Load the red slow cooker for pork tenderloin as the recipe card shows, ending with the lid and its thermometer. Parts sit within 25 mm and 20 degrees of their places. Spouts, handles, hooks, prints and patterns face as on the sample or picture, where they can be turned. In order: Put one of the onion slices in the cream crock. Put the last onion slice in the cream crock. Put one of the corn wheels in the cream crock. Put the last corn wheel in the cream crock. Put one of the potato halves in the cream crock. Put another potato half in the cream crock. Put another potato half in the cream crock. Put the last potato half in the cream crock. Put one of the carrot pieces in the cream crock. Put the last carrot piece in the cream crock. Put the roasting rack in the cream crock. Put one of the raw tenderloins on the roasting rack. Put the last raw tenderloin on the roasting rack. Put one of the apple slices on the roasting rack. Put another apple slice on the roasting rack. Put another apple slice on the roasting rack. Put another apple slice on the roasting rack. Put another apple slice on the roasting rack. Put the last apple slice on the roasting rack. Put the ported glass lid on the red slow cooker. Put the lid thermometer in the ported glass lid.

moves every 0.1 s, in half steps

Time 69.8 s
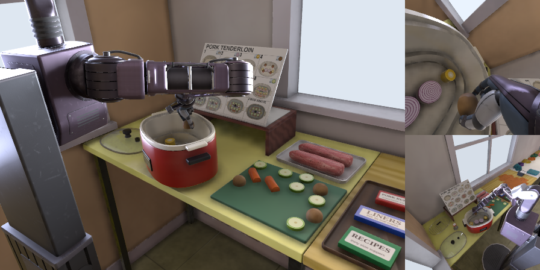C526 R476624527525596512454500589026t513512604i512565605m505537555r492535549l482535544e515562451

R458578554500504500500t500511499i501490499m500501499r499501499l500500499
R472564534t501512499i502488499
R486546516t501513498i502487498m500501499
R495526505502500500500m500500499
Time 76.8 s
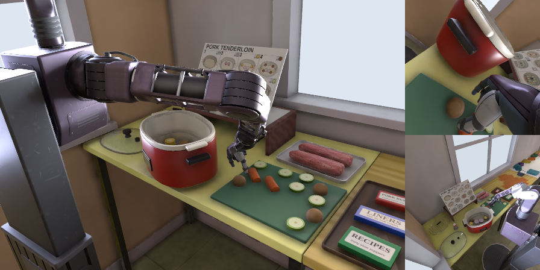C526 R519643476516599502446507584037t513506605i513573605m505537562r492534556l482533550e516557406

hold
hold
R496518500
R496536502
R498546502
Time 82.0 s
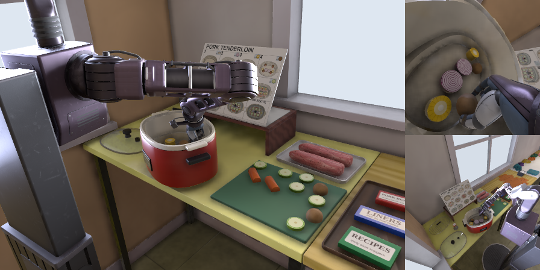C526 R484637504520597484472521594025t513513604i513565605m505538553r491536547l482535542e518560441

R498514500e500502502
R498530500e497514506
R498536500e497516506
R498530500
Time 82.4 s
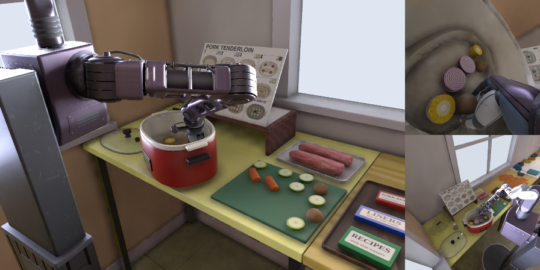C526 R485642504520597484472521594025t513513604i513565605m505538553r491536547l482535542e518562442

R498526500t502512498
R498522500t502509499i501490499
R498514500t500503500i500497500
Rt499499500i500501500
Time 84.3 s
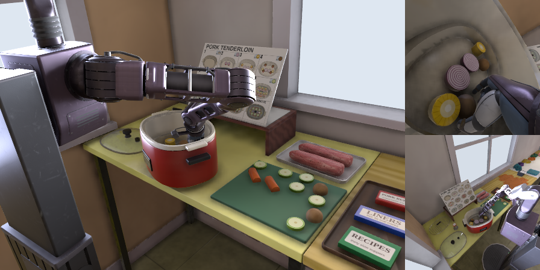C526 R484646504520597485472520594039t513505605i513577605m505537562r492534556l482533550e517564443

R502438498500504502500i500499500
R505416493500508502500i500496500
R507400489500512502500
R510392487498514502500e510436465
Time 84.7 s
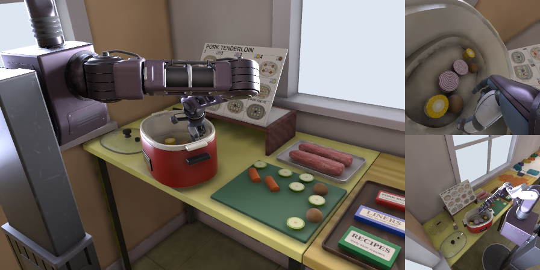C526 R486631503518597484476520595038t513505605i513574605m505537562r492533556l482533550e519556438

R520396483499518504500
R536406481501526506500
R560424478503538510500
R587444473503550512500
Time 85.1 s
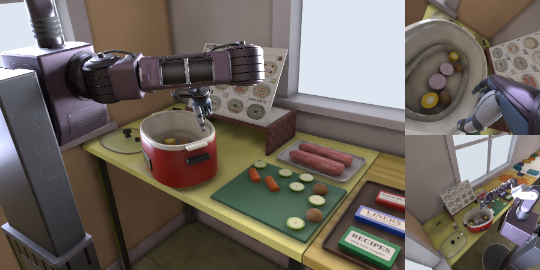C526 R493612500511598483492518598037t513505605i513574605m505537562r492533556l482533550e520547427

R605468469503558512500
R615486467505564511500
R619502469509564511500
R619512471509562509500
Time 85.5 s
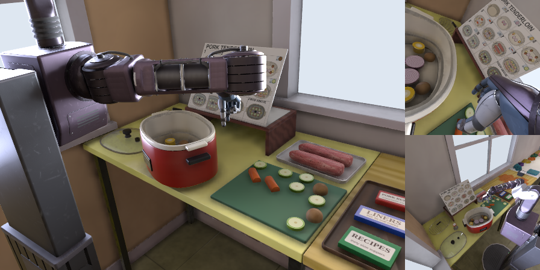C526 R514608494495599486531515594037t513505605i513574605m505537562r492533556l482533550e518548413

R619518469511562509500e494506465
R617522467511562507500e493506473
R614526461513562504500e493508477
R614530457513562504500e496510484
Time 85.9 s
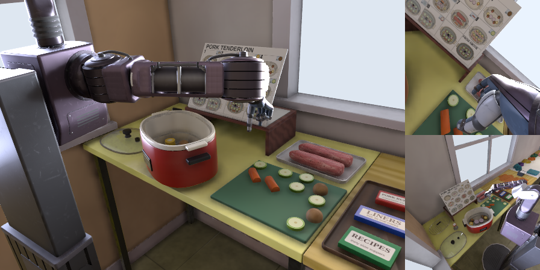C526 R538613487485599497566512574037t513505605i513574605m505537562r492533556l482533550e517549407

R609530454512562502500
R606536448512560500500
R599540441512558499500
R592544434514558498500
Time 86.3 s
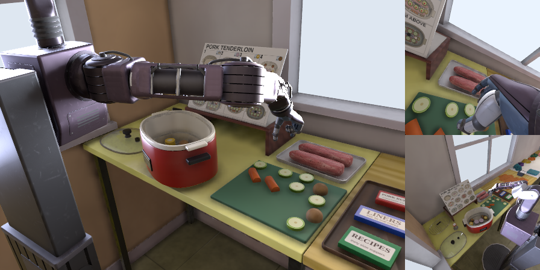C526 R559619478485598512590509543037t513505605i513574605m505537562r492533556l482533550e516551405

R584550429512556497500
R575558424512552497500
R565566427509546495500
R557574436507540495500
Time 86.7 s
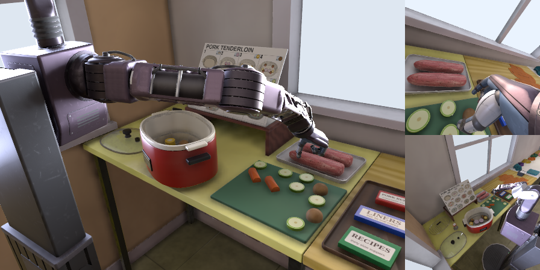C526 R575630463493597524599505509037t513505605i513574605m505537562r492533556l482533550e516555405

R540572453506530497500e506524533
R521556475504518498500
R507536491
R500520496
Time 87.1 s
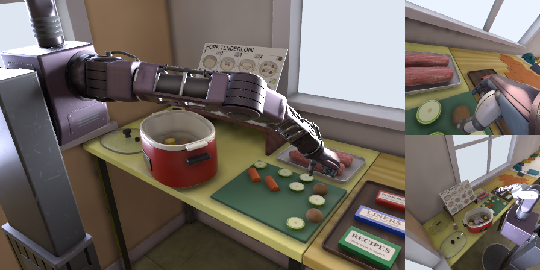C526 R581642457498596528600504494037t513505605i513574605m505537562r492533556l482533550e517559410

R498510498
hold
hold
hold
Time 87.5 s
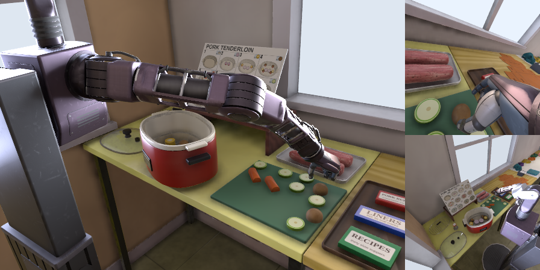C526 R581643457498596528600503494037t513505605i513574605m505537562r492533556l482533550e517560411

R496516500
R496534500
R496544500500502500500
R496542500t500503500i500497500
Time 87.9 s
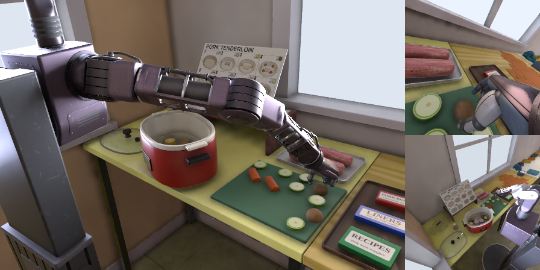C526 R581650457498596528600504494037t513505605i513574605m505537562r492533556l482533550e517563414

R496536500t500504500i500493500r500500499l500500499
R496530499t500502500i500497500l500499500
R496518500t500503500i500496500l500500499
Rt500499500i499502500l501500500
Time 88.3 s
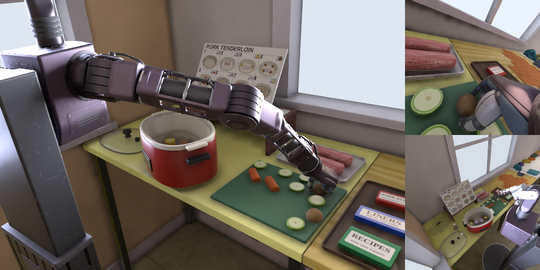C526 R581655456498596528600504494031t513509605i513569605m505537562r492533555l482533550e517568417

Rt500499500
Rt500504500i500495501r500500501l500500501
Ri500495500
Rt500505500i500495500
Rt500504500i500498500
R496500500i500496500r500500499l500500499
Rt500508499i501491499m500500498r500500498l500500498
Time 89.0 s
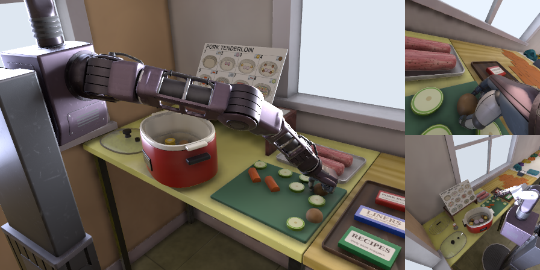C526 R581655456499596528600503494027t513512605i513566605m505537562r492533555l482533550e517568417

Rt500512498i501487498m500500497r500500497l501500498
Rl501500498
Rt501512498i501486498m500500497r500500497l501501498
Rm500500497l501500498
Rr500500498l500500498
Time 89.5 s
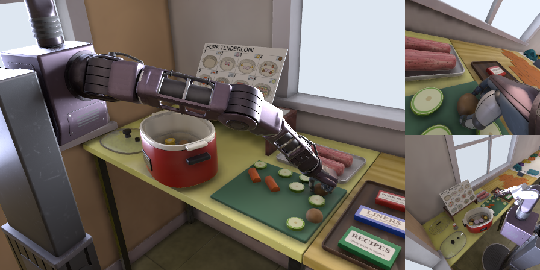C526 R581655456499596528600503494025t512513604i512565605m505537558r492533552l483533547e517568417

Rm500500497r500500498l500500498
R492490503500498500500
R485470510500494500500m500500498r500500498l500500498
R470448522500486500500m500500498r500501498l500501498
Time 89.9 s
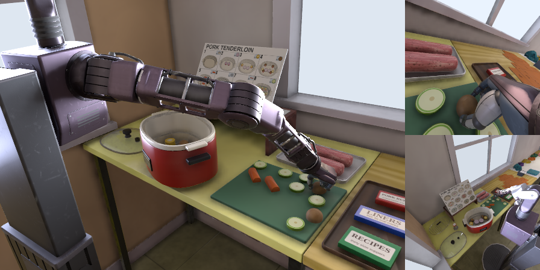C526 R580652458498596527600503496024t513513604i512563605m505537555r492533549l482533544e517566416

R450434538500474500500t501513498
R432430551500464502500
R421434560500460502500m500501499r500501499l500501499
R415438565500458504500
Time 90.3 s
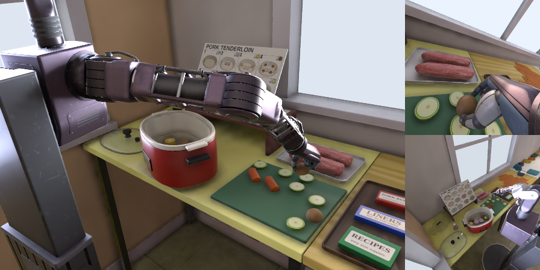C526 R567639468491596526598504519024t513513604i512563605m505537553r492535548l482535543e516558407

R416444567500456504500
R413446565500454502500e501474490
R411448566498454502500r499501499e499478494
R409448564498454502500e502484502
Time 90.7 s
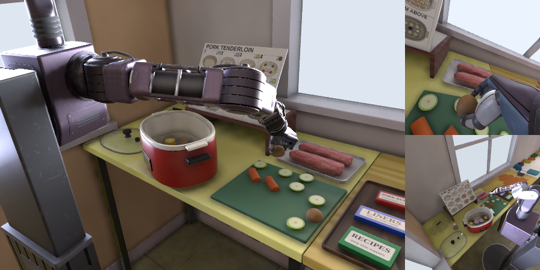C526 R550629480483596521588505547024t513513604i512563605m505538553r492535547l482535543e516554404

R405450562499452504500
R405448558500448504500
R402450555500448502500
R398452551498446502500
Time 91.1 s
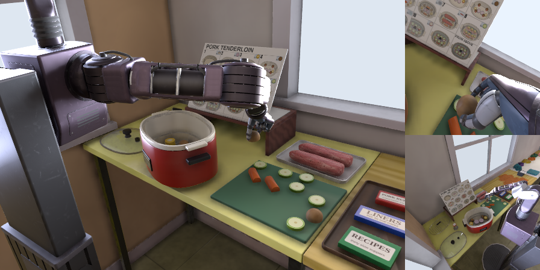C526 R532619491476596513567507574024t513513604i512563605m505538553r491536547l482535543e516551405

R397454545498444502500
R395456544498444502500
R392460540498444502500
R388470540498448502500
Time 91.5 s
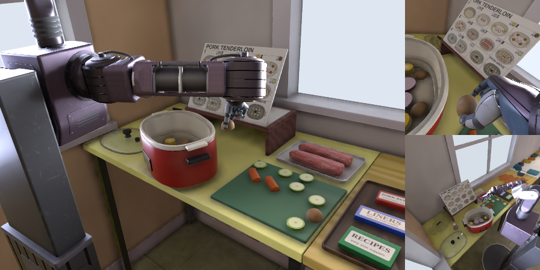C526 R511611498472596502535508593024t513513604i512563605m505538553r491536547l482535543e518550410

R386482541498454502500
R386496541498462502500
R386508543498468500500
R390522542498476500500e507494588
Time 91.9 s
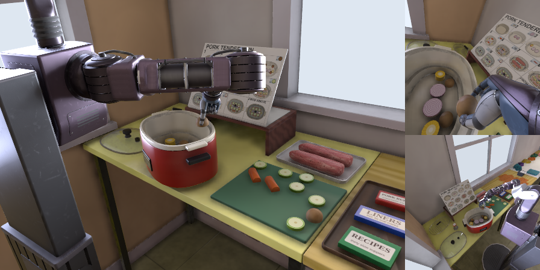C526 R489611506472596493510510599024t513513604i512563605m505538553r491536547l482535543e520550422

R391532544500484500500e502498595
R395540544500490500500
R399548543
R401554543
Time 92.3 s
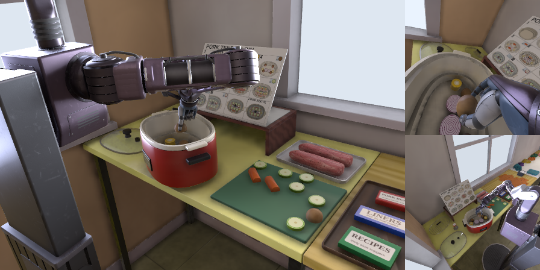C526 R469619514473596491504511599024t513513604i512563605m505538553r491536547l482535543e519552441

R402558541
R408560538
R414564537
R429560529
